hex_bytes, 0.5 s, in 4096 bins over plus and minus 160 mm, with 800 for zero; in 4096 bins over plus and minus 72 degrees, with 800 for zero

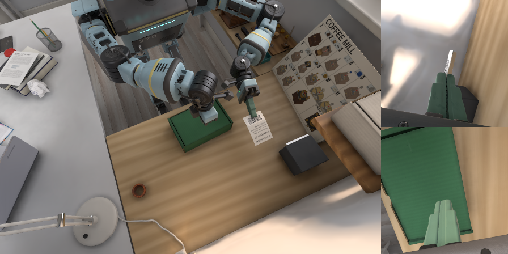R 9 665 322, 1 100 0, 45 0 -89, 0. L 196 667 338, 16 13 -98, -6 99 12, 0. Base. Camera 816, -5 91 40, 100 6 0

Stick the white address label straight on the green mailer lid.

800800800800800800FF9D118825808007E77FDFFF800800800
